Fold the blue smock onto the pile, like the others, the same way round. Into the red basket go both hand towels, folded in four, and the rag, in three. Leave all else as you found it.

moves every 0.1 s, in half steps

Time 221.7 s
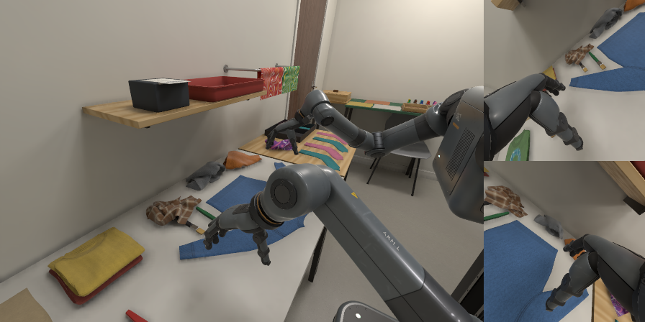C526 R542584449499600500415500553096t517487622i529606624m506607625r482607621e641581454 L500592331499600500585501447096t517513622i529394623m506393625r482393621e582584264

Lm500501500r500501500
R506500510500498500500t500506502i499494501m500494500r501494500 L495500506500502500500t500495502i499506501m500506500r501506500
R513500524500494500500t500511502i499489501m500488500r501488500 L486502515500506500500t500489502i499511501m500512500r501512500
R522504546500488500500t500512501i499489501m500488500r501488500 L474504530500512500500i499511501m500512500r501512500
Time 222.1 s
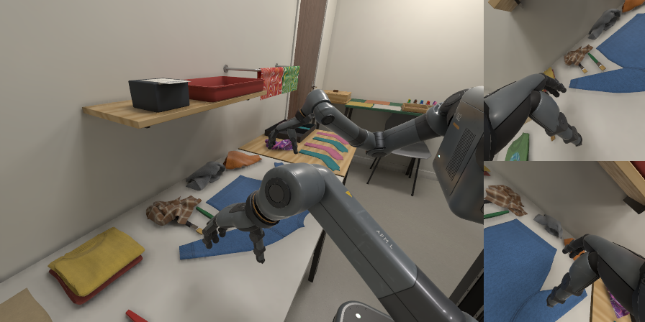C526 R543584452499600500413500550086t517495624i528597625m506599625r483598621e642581454 L498593334499600500583501444086t517505624i528403625m506402625r483402621e580584265

R530508566500484500500t500511500i499488500m500488500r501489500 L464508540500518500500t500489500i499512500m500512500r501512500
R534512575500482500500t500509500i500495500m500495500r500495500 L457512546500520500500t500490500i500505500m500505500r500505500
R534514577500480500500t500504500i500496500m500495500r500495500 L457516546500522500500t500497500i500504500m500505500r500505500
R530518575500480500500t500505500i500498500m500498500r500496500 L458518544500522500500t500499500i500499500m500501500r500503500
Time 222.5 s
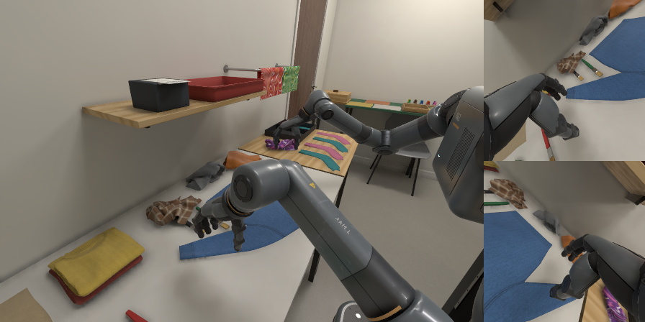C526 R550587469499600500407500537069t517505624i527589625m506590625r484590621e653580459 L489596343500600500573500432070t517496624i527410625m506410625r484411621e570581271

R528524574501480498500t500514500i499492500m500495500 L459522542502522501500t500492500i500506500m500503500
R527528576501478498500t500502500i500499500m500499500 L460524540502522501500t500499500i500502500
R523532576500476500500t500512500i499493500m500495500 L461526539500522500500t500494500i500504500m500503500
R520538572500478500500t500494500i500502500m500499500 L462528537500520500500t500502500i500499500m500501500
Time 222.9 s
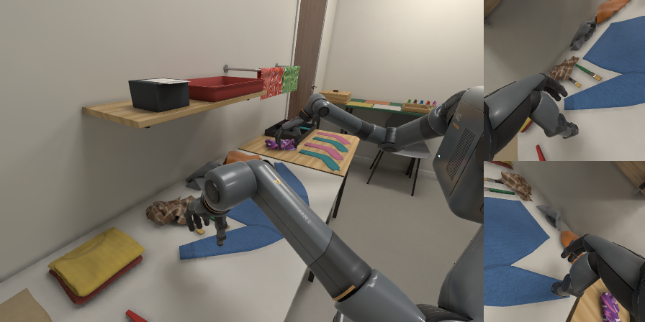C526 R556593485500600500402500521054t517514624i527583625m506586625r484587621e661578462 L480601352500600500561500421062t517492624i527414625m506413625r484412621e562579278

R516542571500480500500i500502500m500501500 L463530535502520501500
R512550566500482500500m500502500 L464536532502520501500
R508556560500484500500m500501500 L465540530500516500500
R502562555500484500500 L466544528500514500500
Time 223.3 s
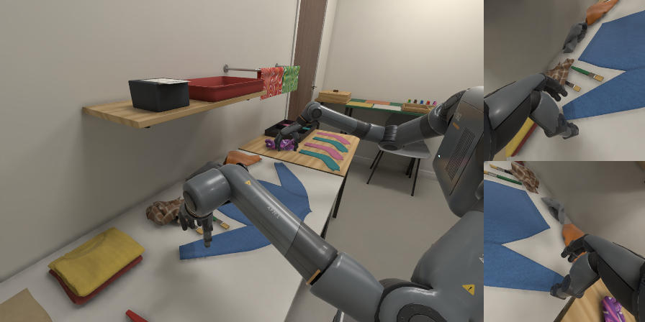C526 R558604499500600499400500508064t517507624i527587625m506587625r484587621e662576463 L472609359501600500550499413064t517494624i527413625m506413625r484412621e555578287

R499566551502486501500 L469548527501512503500
R498570546502486501500 L471552523501512503500
R496572540500488500500 L474554521500512500500
R493562532500490500500 L479548516500510500500
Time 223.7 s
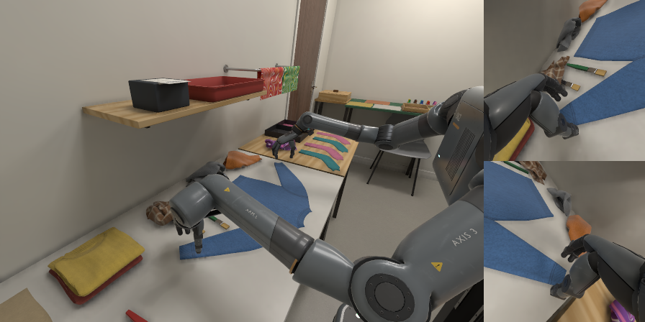C526 R557619508500600499400500498064t517507624i527587625m506587625r484587621e657576463 L466620364501600500541500409064t517494624i527413625m506413625r484412621e551577296

R493550523500492500500 L485538513500508500500
R497530514502494501500 L491522505
R500510504
hold
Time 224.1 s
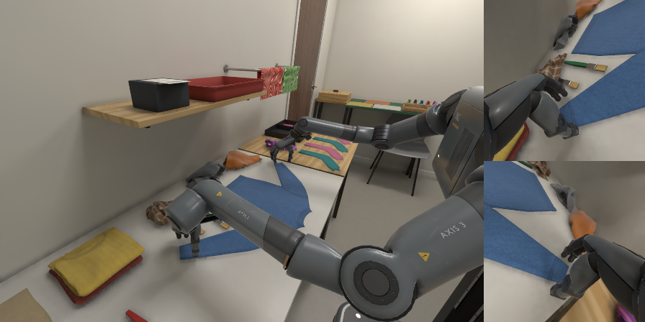C526 R556625511499600500400499495064t517507624i527587625m506587625r484587621e653575463 L465625365501600500539500408064t517494624i527413625m506413625r484412621e550576300

hold
R500500500
R497502501 L497502501
R496502500 L497504501
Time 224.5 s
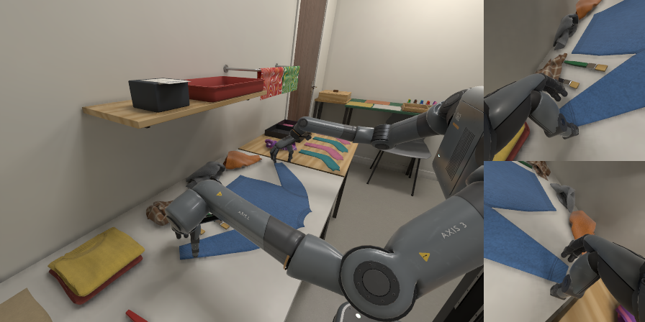C526 R556625511499600500400499495064t517507624i527587625m506587625r484587621e653575463 L464625365500600500539500408064t517494624i527413625m506413625r484412621e550576300

R493504501 L495504502
R491504500 L495506502
R489504499 L493508501
R491506500 L495508502
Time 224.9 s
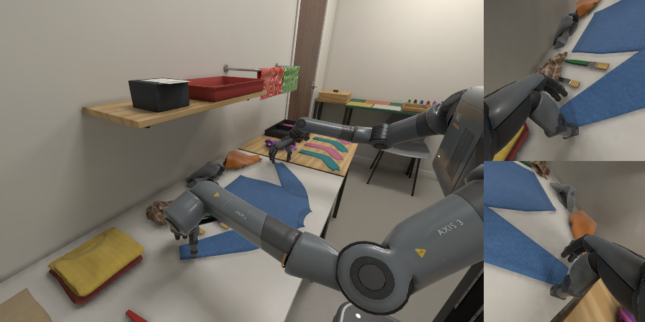C526 R554626511500600500400500495064t517507624i527587625m506587625r484587621e650575462 L463626365500600500539500408064t517494624i527413625m506413625r484412621e549576302

R493508501 L495508502
R494510499 L497508501
R496510500 L497510501
R497510501 L500510500
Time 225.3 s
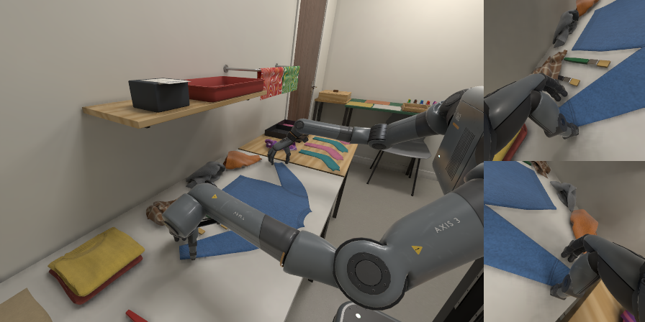C526 R553628511499600500400499495064t517507624i527587625m506587625r484587621e648575462 L462628366501600500539500408064t517494624i527413625m506413625r484412621e549575303

R500510500 L500510500
R500510500 L500510500
R500512500 L500510500
R500512500 L500510500
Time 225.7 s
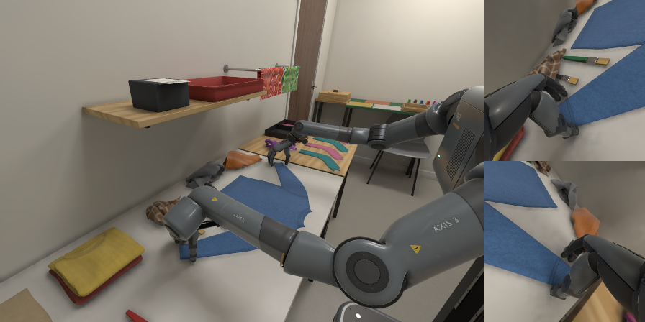C526 R552630511499600500400499495064t517507624i527587625m506587624r484587621e647575461 L462630366500600500539500408064t517494624i527413625m506413624r484412621e549576304

R501512498 L501512498
R500500500 L500500500
hold
hold
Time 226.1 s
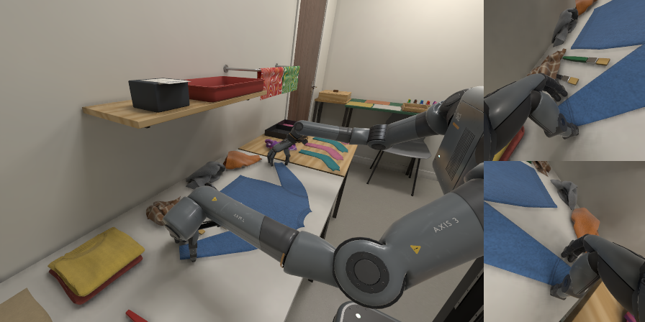C526 R552630511499600500400499495064t517507624i527587625m506587624r484587621e647575461 L462630366500600500539500408064t517494624i527413625m506413624r484412621e549576304

hold
hold
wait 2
R501504498 L501502498
R501506498 L501504498
